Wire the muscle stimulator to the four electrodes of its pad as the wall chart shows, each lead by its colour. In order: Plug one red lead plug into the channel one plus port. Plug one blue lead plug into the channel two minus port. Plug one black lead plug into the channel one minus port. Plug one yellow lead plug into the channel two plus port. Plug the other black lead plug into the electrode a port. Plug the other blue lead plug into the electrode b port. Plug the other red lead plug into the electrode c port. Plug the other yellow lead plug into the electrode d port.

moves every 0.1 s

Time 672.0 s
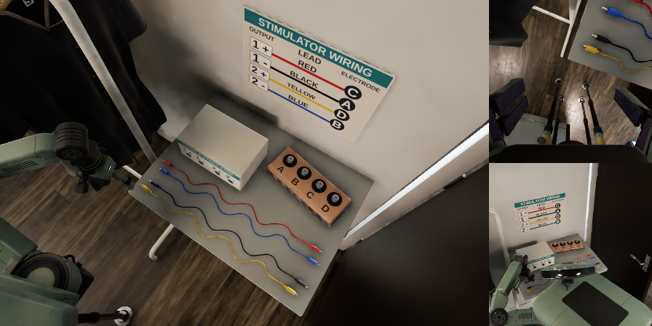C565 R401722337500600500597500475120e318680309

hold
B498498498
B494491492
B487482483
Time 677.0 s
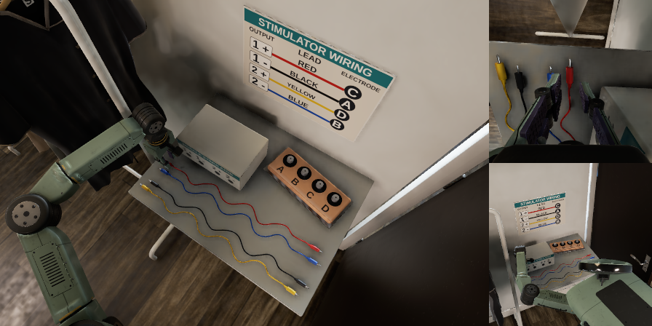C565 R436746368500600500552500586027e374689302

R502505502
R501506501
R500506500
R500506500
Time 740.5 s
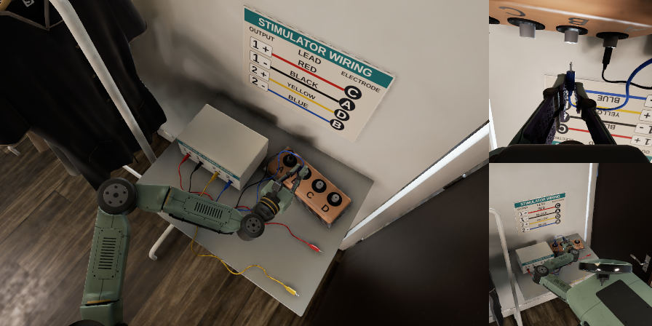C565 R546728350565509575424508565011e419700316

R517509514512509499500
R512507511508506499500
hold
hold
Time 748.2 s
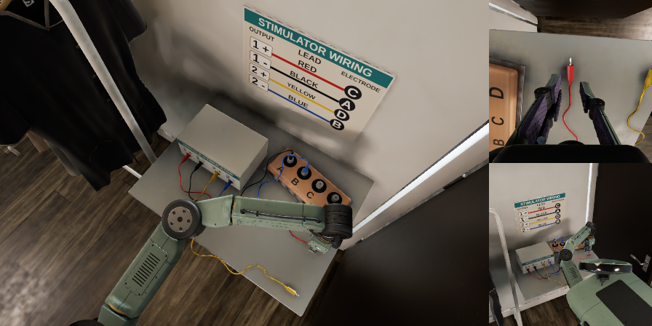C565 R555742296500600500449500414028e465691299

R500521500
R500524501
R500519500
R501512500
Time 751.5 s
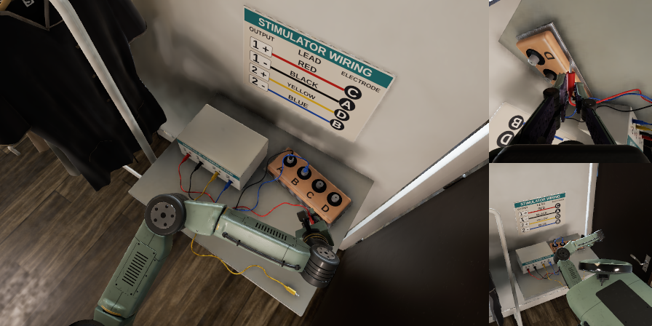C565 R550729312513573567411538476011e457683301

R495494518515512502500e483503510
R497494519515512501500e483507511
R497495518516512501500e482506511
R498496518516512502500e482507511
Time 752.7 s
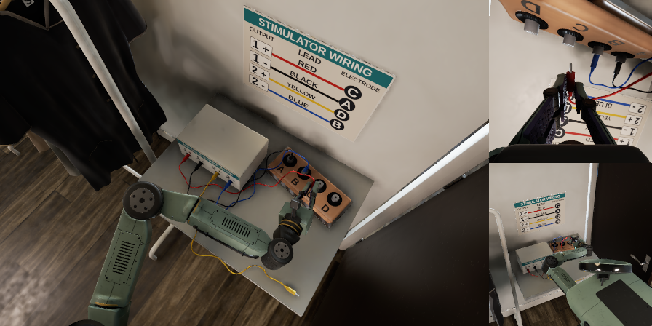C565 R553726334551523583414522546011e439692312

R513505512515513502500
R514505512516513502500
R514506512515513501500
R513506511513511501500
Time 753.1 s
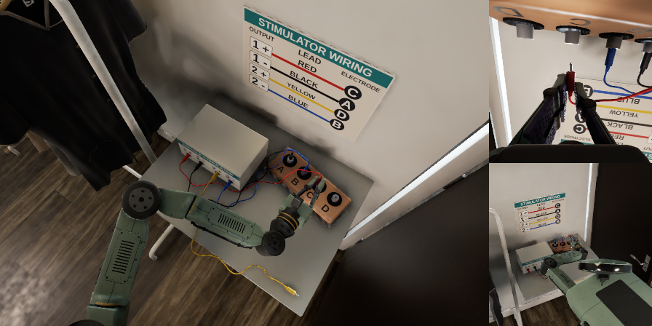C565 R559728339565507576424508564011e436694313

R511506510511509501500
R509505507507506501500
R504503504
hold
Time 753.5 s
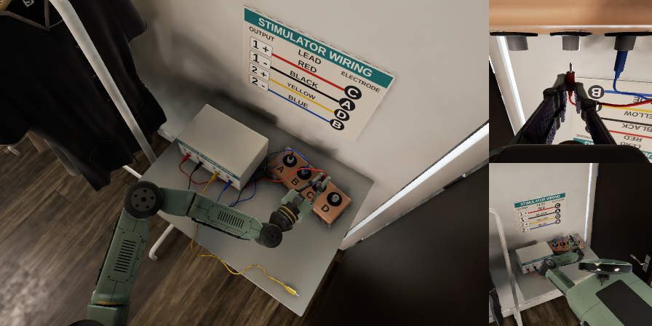C565 R562730342571500570430499571011e436697314

hold
R500503500
R500507500
R500509500
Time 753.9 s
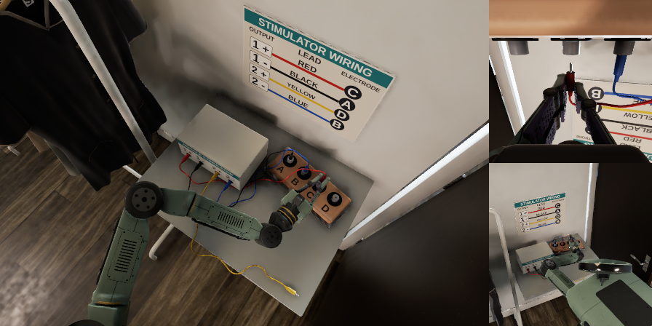C565 R562732342571500570430500571011e436698314

R500508500
R500507500
R500508500
R500509500e503504500
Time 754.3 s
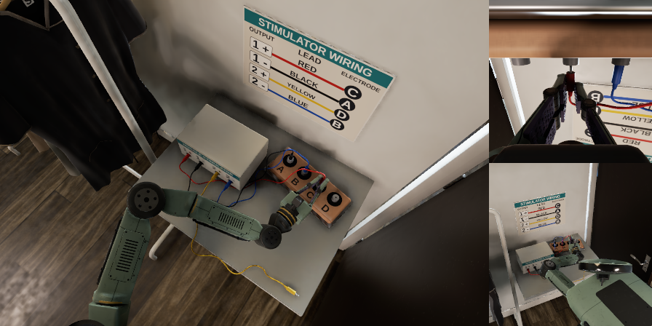C565 R562735342571500570430500571011e436700314

R500511500e503504500
R500515500
R500518500499500500500
R500516500
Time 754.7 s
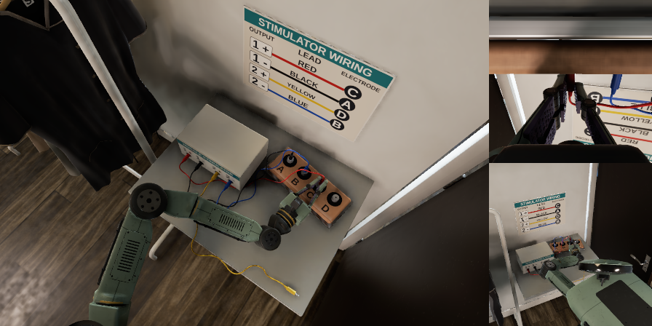C565 R562738342571498570430500571011e437703315

hold
R500507500
R500503500
R500500500
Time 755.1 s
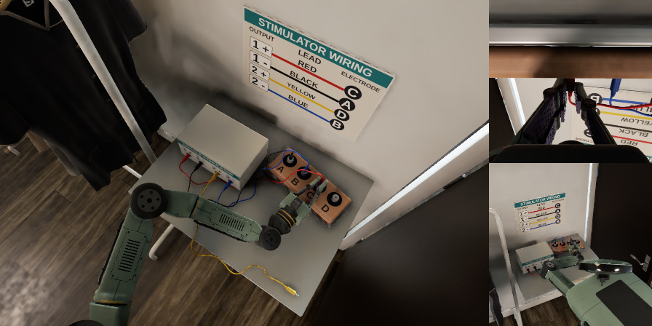C565 R562738342571499570430500571011e437703315

R500498500
hold
hold
R500498500500500500517
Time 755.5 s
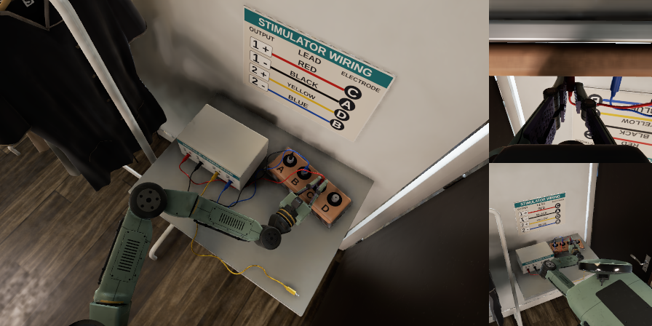C565 R562738342571500570430500571011e437702315

hold
hold
hold
hold
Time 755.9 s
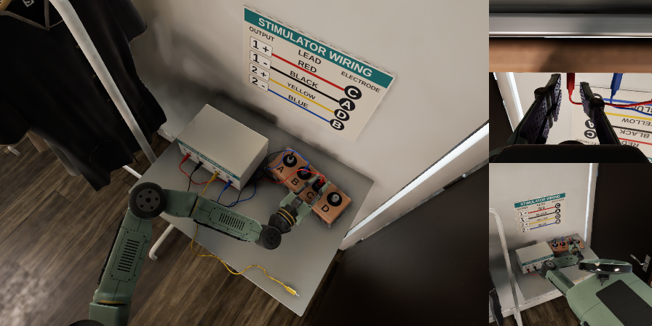C565 R562737342571500570430500571028e437702315

hold
R494499494
R485497485
R479493480497499500500
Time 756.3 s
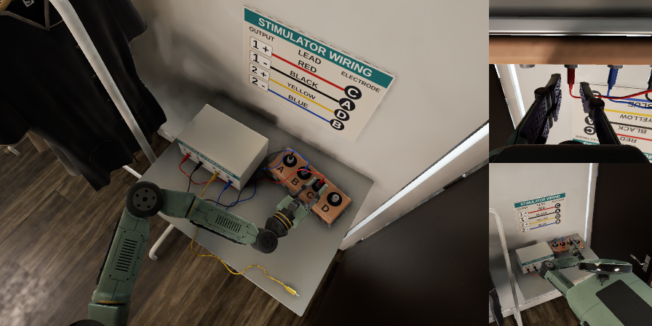C565 R558737338571500570430500571028e435701315

R479490481492499500500e485484499
R483488484487498500500
R487489488483497500500
R491489491481496501500
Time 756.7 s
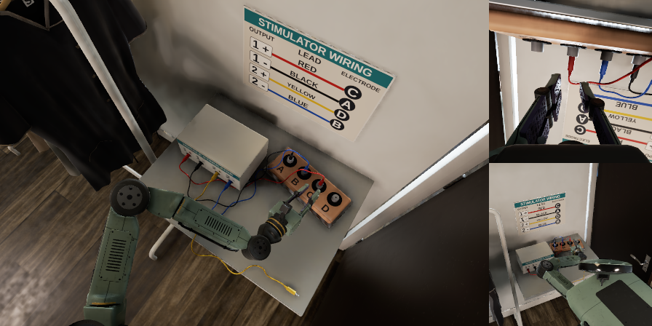C565 R552732332569514571428514568028e429694314

R493489494480496501500
R494487494480495501500e491492499
R495486495480495501500e492503502
R496485496480495501500e495501501
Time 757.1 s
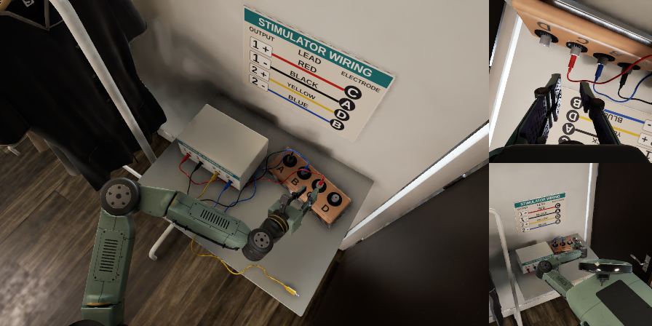C565 R549727330564535568423531556028e425692314

R496484497481495501500e496495499
R496483495481495501500e498490497
R496484492481495502500
R496485489481495502500
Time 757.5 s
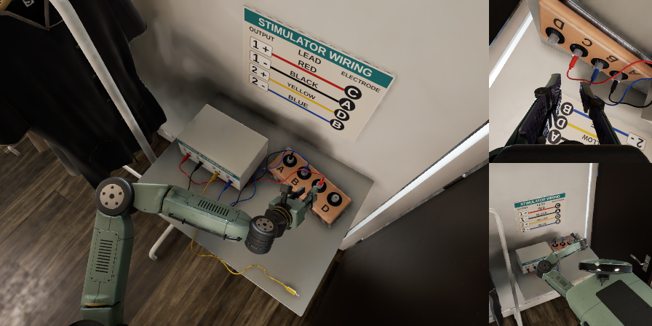C565 R548720327559554561419543540028e424689313

R496486485480495502500
R495488483481494503500
R495490481481494503500
R495493478481494503500
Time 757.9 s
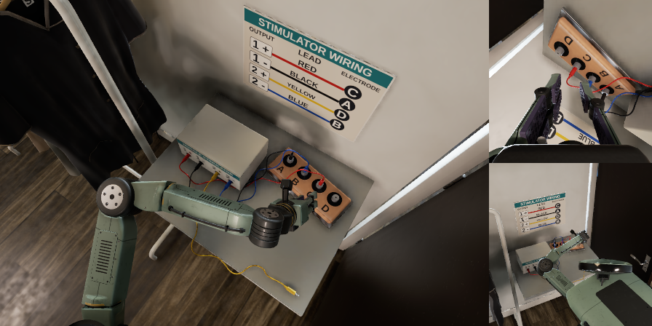C565 R546715319552571548415549521028e427687312

R494496476481493503500e509495497
R494497475482493504500
R494498473482492504500
R494501470482492504500
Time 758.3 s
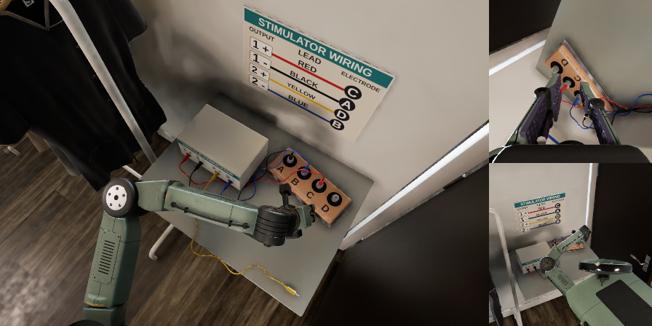C565 R543714309544584532412548498028e431685311

R494503469482491505500
R494504468483491505500
R494504467484490506500e513497496
R493507466485489506500e513496495
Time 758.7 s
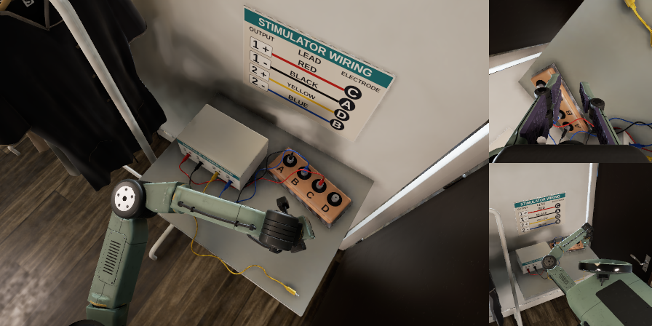C565 R541716297536591519411540479028e436686310

R493508464486487507500e514499496
R492511465487487507500e514500496
R493514464488486508500e515500496
R492518465489485508500e515500495
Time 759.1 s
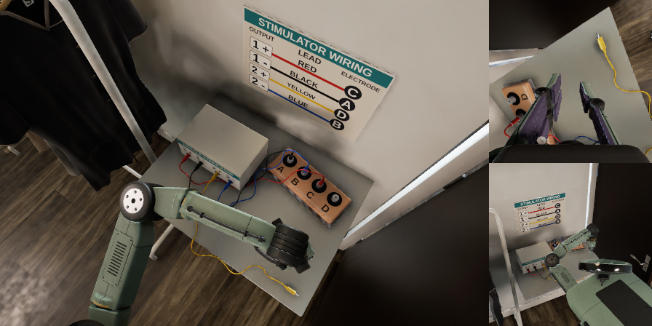C565 R538721280523597506415523453028e441685309

R494520468491484508500
R494523472493483509500
R495525475495483509500
R495527479496482509500
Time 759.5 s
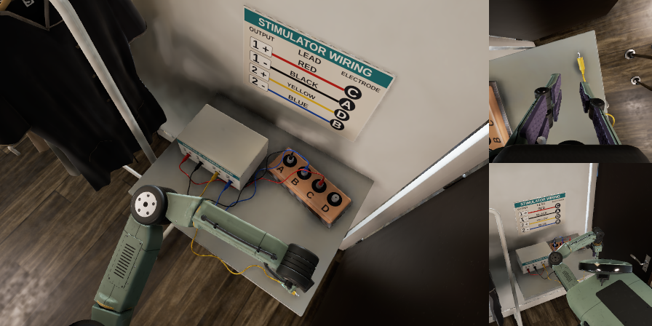C565 R536731269511599501427508432028e448686307

R496528484498482508500e514502495
R497527488499484508500e513502495
R498524493499488506500e510503497
R499517497499492504500
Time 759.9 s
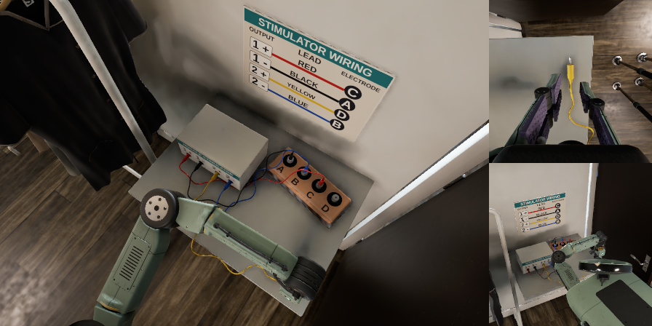C565 R535741265501600500443500418028e453687305

hold
R500502500
hold
hold
R501510501
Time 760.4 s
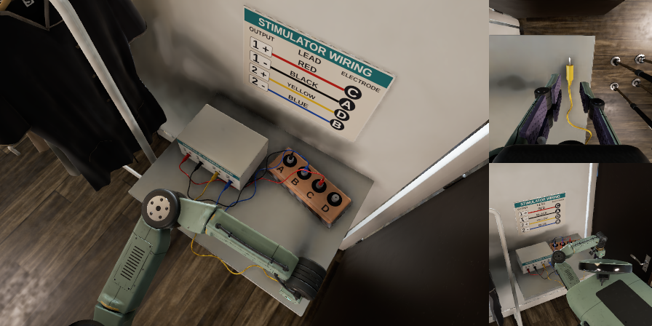C565 R534742264500600500444500417028e454688305

R501520501
R501524500
R500519500
R500513500
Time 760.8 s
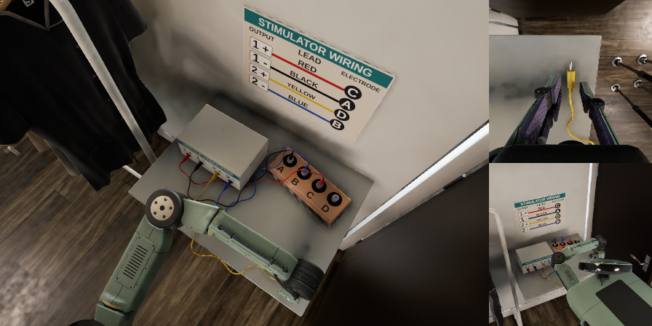C565 R535750265500600500444499417028e455693306

R500507500
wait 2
R500500500
hold
R500500500501500500472
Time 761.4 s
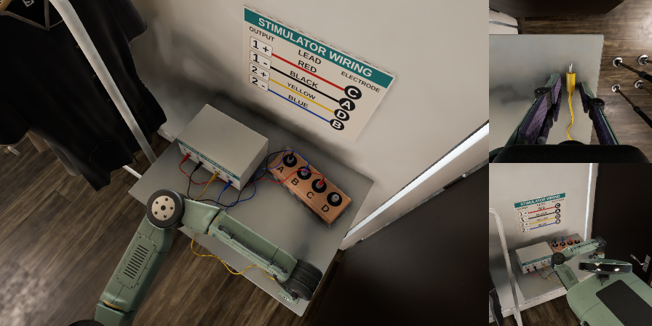C565 R535752265500600500444500417028e455694307

hold
hold
hold
hold
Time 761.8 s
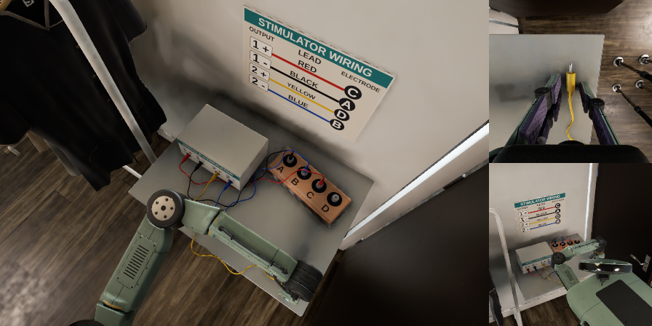C565 R535752265500600501444500417028e455693306

hold
hold
hold
hold
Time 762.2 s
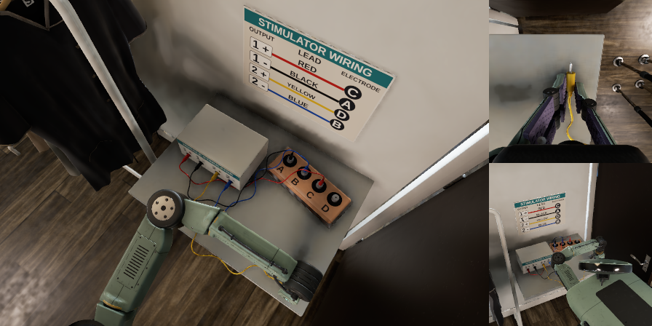C565 R535752265500600501444500417011e455693306

hold
R500499500
R500491501502502500500e500491497
R501483502505504500500e502483493
